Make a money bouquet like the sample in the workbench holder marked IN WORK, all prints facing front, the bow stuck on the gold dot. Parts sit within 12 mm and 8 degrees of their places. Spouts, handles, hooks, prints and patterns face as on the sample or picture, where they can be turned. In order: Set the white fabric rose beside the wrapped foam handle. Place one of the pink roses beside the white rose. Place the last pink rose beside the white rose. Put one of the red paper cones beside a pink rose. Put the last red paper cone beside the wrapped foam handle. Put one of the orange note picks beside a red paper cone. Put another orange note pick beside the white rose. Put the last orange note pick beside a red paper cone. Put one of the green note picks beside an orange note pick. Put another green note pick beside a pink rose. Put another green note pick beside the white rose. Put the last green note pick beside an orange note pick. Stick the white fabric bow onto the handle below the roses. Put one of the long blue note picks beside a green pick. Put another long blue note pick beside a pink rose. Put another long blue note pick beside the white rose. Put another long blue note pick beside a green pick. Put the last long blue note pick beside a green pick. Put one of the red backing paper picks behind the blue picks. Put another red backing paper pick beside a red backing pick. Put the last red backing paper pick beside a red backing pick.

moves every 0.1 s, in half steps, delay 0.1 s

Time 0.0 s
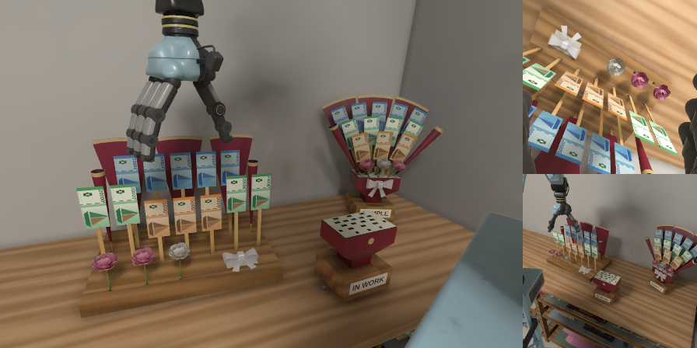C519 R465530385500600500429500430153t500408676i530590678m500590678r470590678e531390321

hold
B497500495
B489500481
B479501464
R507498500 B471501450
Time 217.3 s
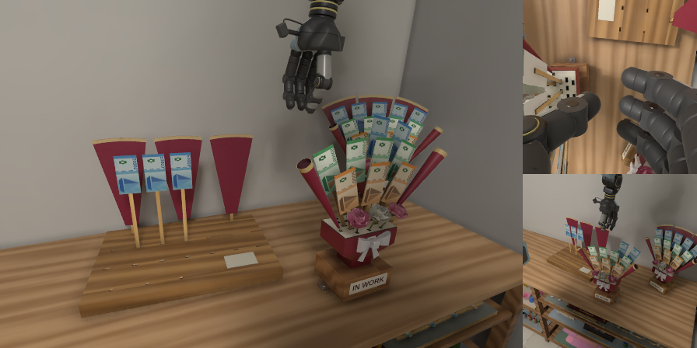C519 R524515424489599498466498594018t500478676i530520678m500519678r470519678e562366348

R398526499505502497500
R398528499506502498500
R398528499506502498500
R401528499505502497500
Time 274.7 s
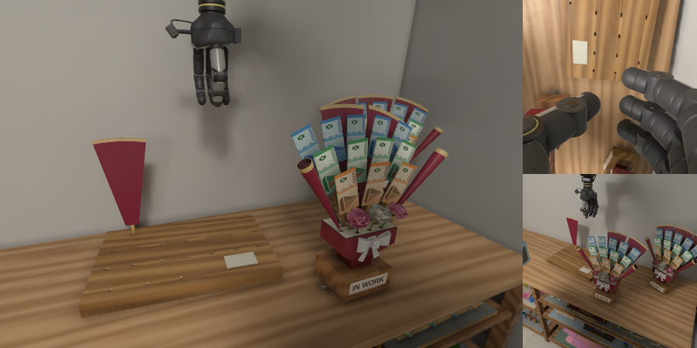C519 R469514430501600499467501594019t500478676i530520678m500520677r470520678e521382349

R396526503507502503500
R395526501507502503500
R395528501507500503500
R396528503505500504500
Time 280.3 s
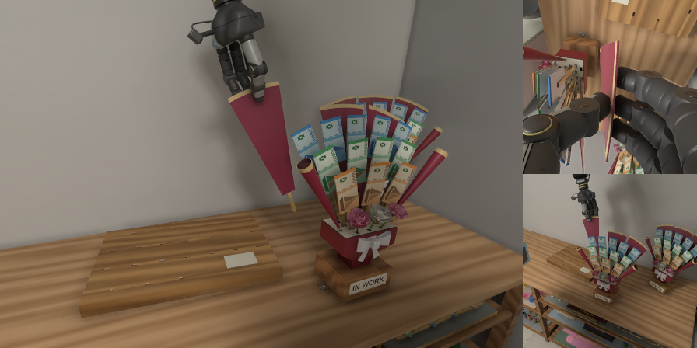C519 R499509416533595502457513589000t500490676i530510678m500510677r470509678e518369337

R560506487496498491500
R537510493498498494500
R518508497
R506504498
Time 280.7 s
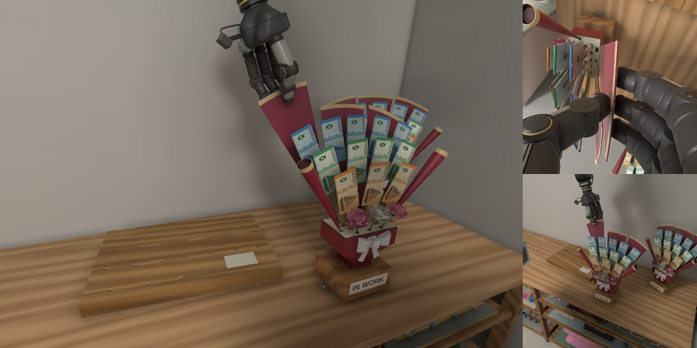C519 R513510414538592501456517588000t500490676i530510678m500510677r470509678e521367336

hold
Rt500514494r500491496
hold
R503502498
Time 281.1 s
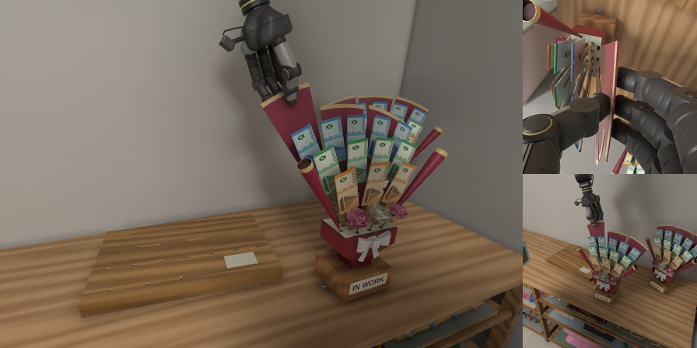C519 R513511413539592501456517588000t500490676i530510678m500510677r470509678e521367336

R505504494
R505506494
R505506497
R506508498
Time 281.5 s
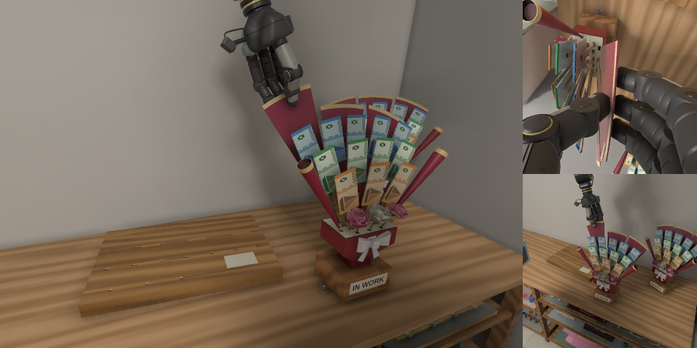C519 R514512413539592501456517588000t500490676i530510678m500510677r470508678e521367336

R506510498
R504510499
R504510499
R504510499
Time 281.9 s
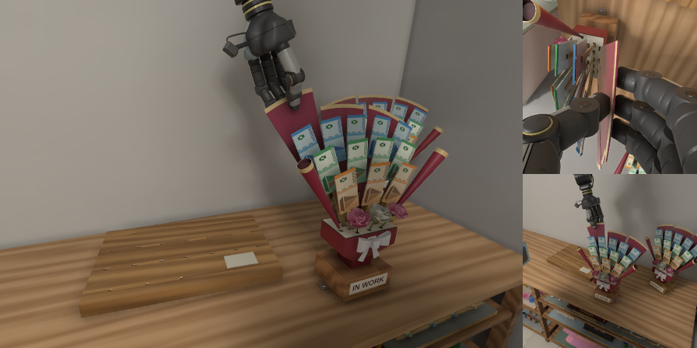C519 R515514412539592501456517588000t500490676i530510678m500510677r470508678e521367337

R503510498
R503510498
R504512499502500499500
R504512499
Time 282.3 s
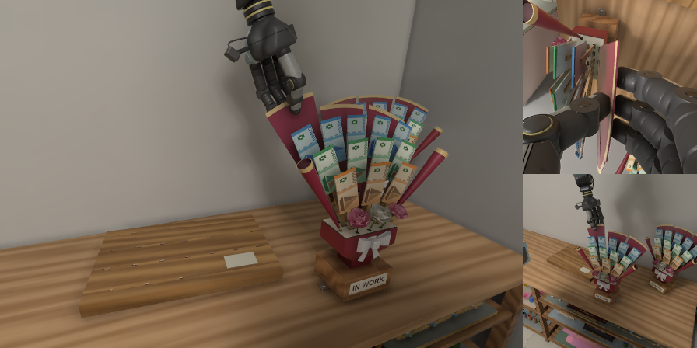C519 R516516412538592501456517588000t500490676i530510678m500510677r470508678e520368337

R504510499
R504508499
R504508499
R504510499
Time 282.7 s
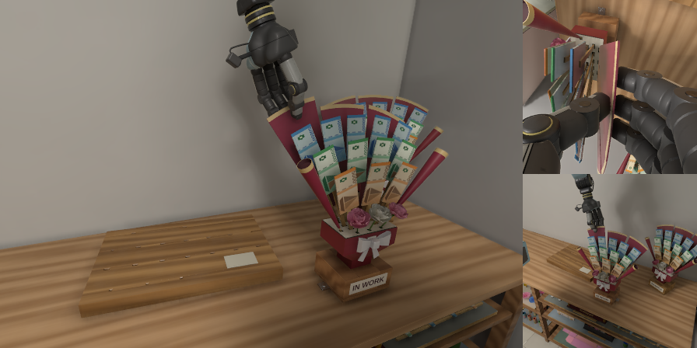C519 R517518412539592502456517588000t500490676i530510678m500510677r470508678e520369338

R506510501
R507510500
R506508498
R506508498
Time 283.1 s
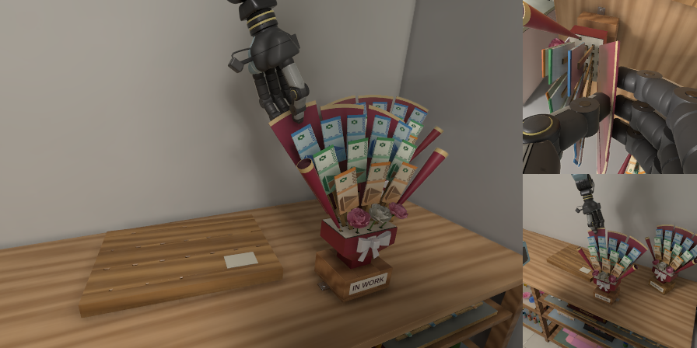C519 R518521412539592502456517588000t500490676i530510678m500510677r470508678e520370339

R504510499
R504510499
R504510499
R505510497
